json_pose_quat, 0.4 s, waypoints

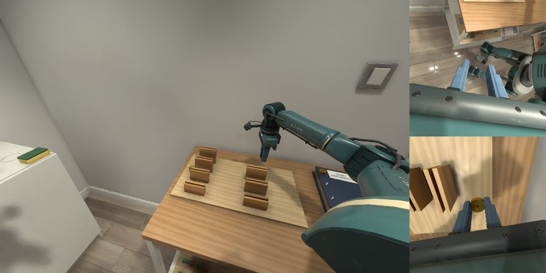R 462 -525 872, 0 -1 -100, 81 -59 0, 23. L 399 208 1132, -6 -56 -83, -91 -32 28, 32. Base. Head -28 30. Camera 109 -43 1282, 76 -41 -50, -48 -88 0
{"right": {"position": [0.462, -0.525, 0.872], "rotation": [0.004, 0.891, 0.453, -0.002], "gripper": 0.023}, "left": {"position": [0.399, 0.208, 1.132], "rotation": [0.261, 0.800, -0.523, 0.136], "gripper": 0.032}, "base": [0.000, 0.000, 0.000], "head": [-0.497, 0.520]}

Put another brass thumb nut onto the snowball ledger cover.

{"right": {"position": [0.384, -0.585, 0.872], "rotation": [0.002, 0.777, 0.629, -0.003], "gripper": 0.000}, "left": {"position": [0.399, 0.208, 1.133], "rotation": [0.261, 0.801, -0.523, 0.133]}, "head": [-0.487, 0.521]}
